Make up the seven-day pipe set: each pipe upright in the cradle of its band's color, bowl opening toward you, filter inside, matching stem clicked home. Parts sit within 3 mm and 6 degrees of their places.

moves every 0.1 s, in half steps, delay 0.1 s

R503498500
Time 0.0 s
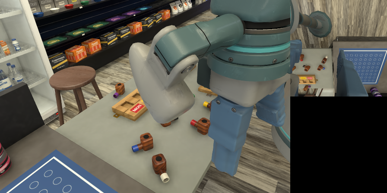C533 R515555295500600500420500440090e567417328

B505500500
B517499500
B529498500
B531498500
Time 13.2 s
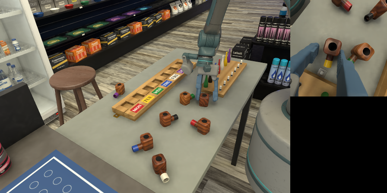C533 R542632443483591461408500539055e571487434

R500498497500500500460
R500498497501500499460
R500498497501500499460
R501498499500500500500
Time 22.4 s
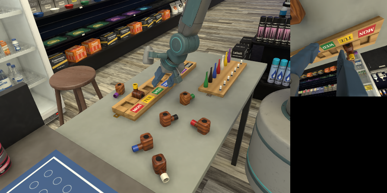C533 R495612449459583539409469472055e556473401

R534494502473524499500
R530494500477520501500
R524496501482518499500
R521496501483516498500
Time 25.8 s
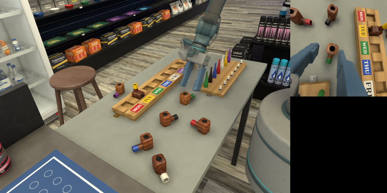C533 R525618449461587469437500578055e574480428

R498554496
R500556497500502500500
R501544499
R501526499
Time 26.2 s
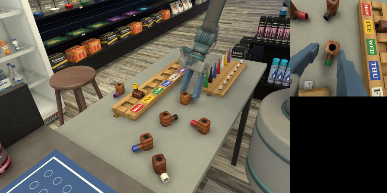C533 R525628449461586469438500578055e571487434

hold
R503500497
hold
hold
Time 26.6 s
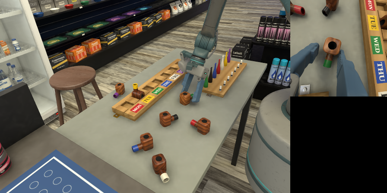C533 R525632449461586469438500578055e570489436

R500498497500500500460
R500498497500500500460
R500498497500500500460
R501498499500500500460
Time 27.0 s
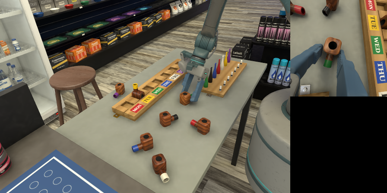C533 R525632449461586469438500578038e570489436

R501498499500500500490
R501496499500500500490
R500496497500500500490
hold
hold
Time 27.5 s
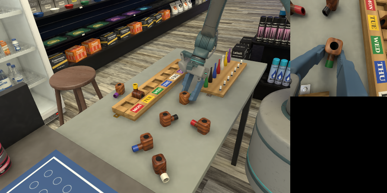C533 R525632449461586469438500578037e570489436

R500498500
hold
R501498499
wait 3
R500484497
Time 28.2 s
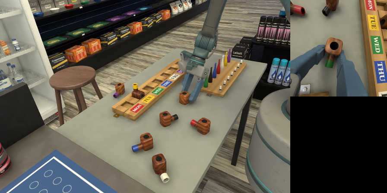C533 R525632449461586469438500578037e570489436

R500468497503498500500
R499452499507494498500
R496448502513490498500
R494460503520484497500
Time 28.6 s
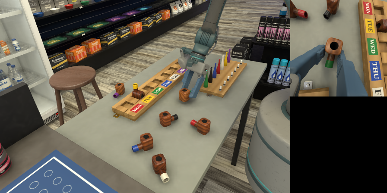C533 R525626449462587470437499577037e571485432

R494476503525480496500
R493482504530476495500
R492482506530476495500
R490484505530476495500
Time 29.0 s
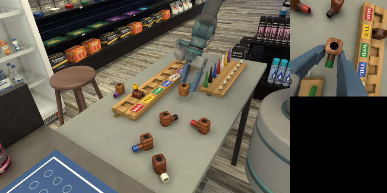C533 R524620450467593481426488566037e570478423

R487486505528476496500
R486486506528474496500
R485488508528476496500
R483488506528476496500
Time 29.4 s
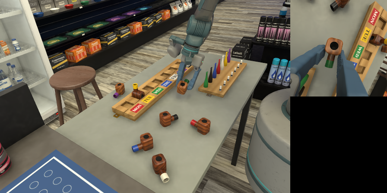C533 R521617452473596496415478548037e569474416

R480490506528474496500
R480492506528474499500
R480494509528474499500
R480494509527474498500
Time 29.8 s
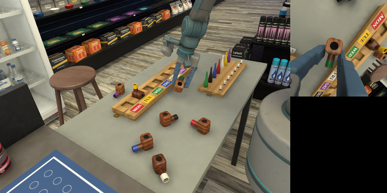C533 R516616454474596511407472525037e566472411

R479494508527474498500
R485496505520482499500
R493496502511490500500
R497498503507492498500
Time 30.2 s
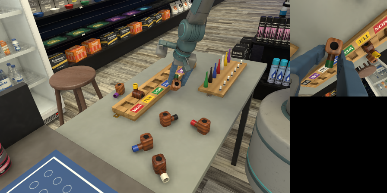C533 R512615456473593524404471504037e563472409

R499498501507492498500
R496498502508492500500
R494496500507492501500
R493498502509492503500
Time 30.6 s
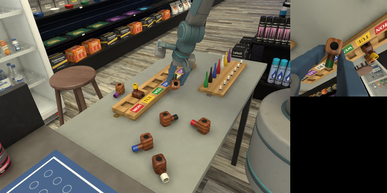C533 R511615456472592527404472496037e562472408

R487496505514486502500
R480496506523478502500
R476494508527474501500
R476494508527472501500
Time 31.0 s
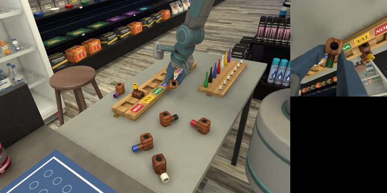C533 R508615457468589534405472483037e561473407

R476494508527472501500
R473494508527474503500
R471494508527474503500
R471494508527474503500
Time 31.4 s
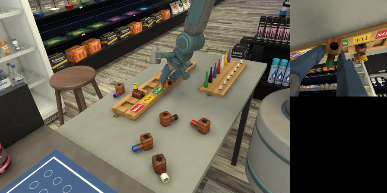C533 R502614459460581543411478459037e557475407

R472494509527474506500
R471496508527474506500
R471498508527474506500
R469498509527474509500
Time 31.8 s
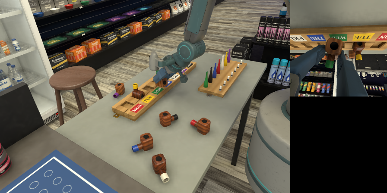C533 R495613461448570549422486439037e553479410

R469500509526474510500
R469502509526476510500
R473504508522480509500
R479506508516484509500
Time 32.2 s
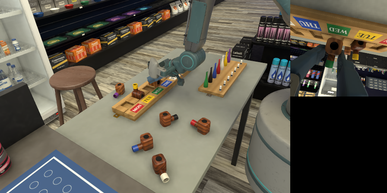C533 R488614463435556551436495423037e549486415

R483508506509492505500
R489512506
R494508503
hold
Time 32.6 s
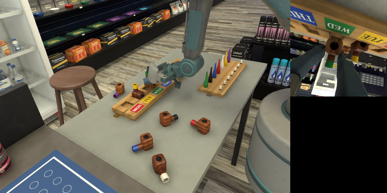C533 R483617465429550550442498419037e546492419

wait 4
R503496500
hold
hold
R495500506500498500500
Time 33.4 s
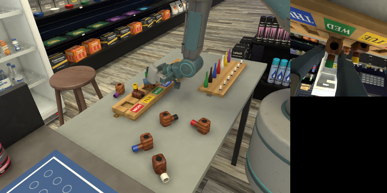C533 R483617465429550550441498419037e545492419

R486504512497498500500
R488510510
R497512503500500500500
R503514497
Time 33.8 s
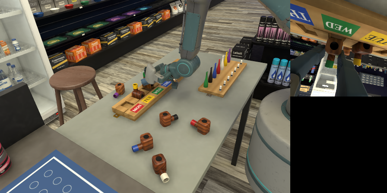C533 R481619467429551549442497418037e545494421

R503516497
R501518499
R503518500500500500511
R503508497
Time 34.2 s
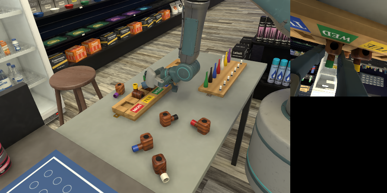C533 R481623467429550549442498419037e543497422

R501500496
hold
R500498497
hold
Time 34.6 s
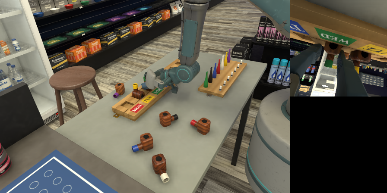C533 R481624467429550549442498419048e542498422

hold
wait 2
R508484494
R514468488499500499507
R519452471495496490500
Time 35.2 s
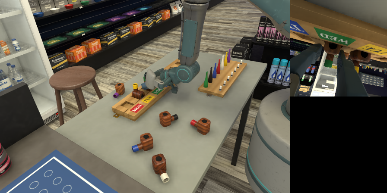C533 R481623466429551549442498419048e542498422

R521448454494492480500
R515462437492486473500
R505482428491482469500
R498496424490480466500
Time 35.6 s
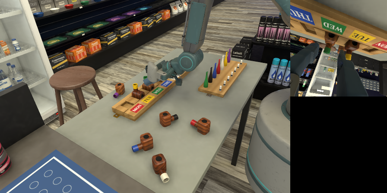C533 R484614457433561543447501416055e549484413

R498498424490480466500
R499498422490480466500
R499498422492480468500
R499498425492478468500
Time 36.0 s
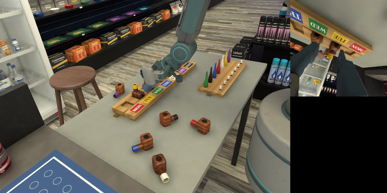C533 R484614441445578530460507409055e551476402

R499498425492478468500
R499498428493478469500
R500496426495478468500
R500496424495478468500
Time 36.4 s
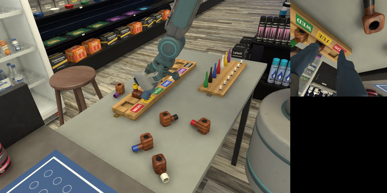C533 R483614426461590518477510403055e551473394

R502498422495476468500
R502500428496476469500
R502498431498478468500
R502496431498478468500
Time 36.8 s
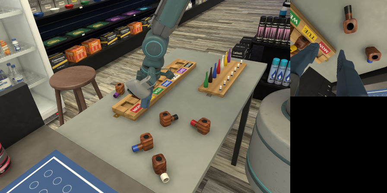C533 R483614410481598511496511401055e548473386

R501494432498478468500
R504496435498478468500
R504496435499478469500
R502496436500478467500
